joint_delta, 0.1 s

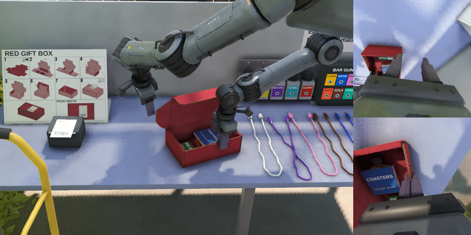R joints -5 5 -44 78 3 -71 -12, 273 -24 60, 1 -1 -100, -81 59 -1, 6. L joints 47 10 -60 45 -62 -26 -26, 542 57 181, 2 -28 -96, 79 -58 19, 52. Torso joints 734. Base. Camera -160 1140 997, 39 -73 -56, -87 -49 2

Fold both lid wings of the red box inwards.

R500500500501500500500494 L494505503507491506500500 B500500500
